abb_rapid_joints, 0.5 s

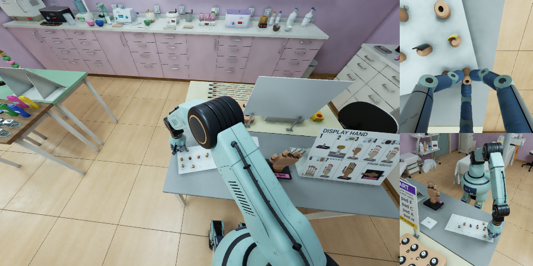R joints -38 53 80 -7 42 -16, 441 372 42, -1 0 -100, 52 86 0, 12, tips 0 -13 146, 12 7 146, -13 7 146. Torso joints 282. Base. Camera 45 216 763, 59 5 -81, 9 -100 0
MoveAbsJ [-38.2,53.1,79.8,-6.6,41.6,-15.9], vmax, fine, tool0;
g_MoveTo 12.1;
Set_thumb [0.0,-13.1,145.7];
Set_index [12.3,7.4,146.2];
Set_middle [-12.8,7.3,145.8];
Set_torso [281.9];
Set_base [0.0,0.0,0.0];

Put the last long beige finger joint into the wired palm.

MoveAbsJ [-37.1,48.0,84.3,-6.4,42.2,-17.2], vmax, fine, tool0;
g_MoveTo 0.0;
Set_thumb [0.0,-4.9,141.4];
Set_index [0.5,0.7,139.6];
Set_middle [-1.7,0.9,139.7];
Set_base [-0.1,0.1,0.0];
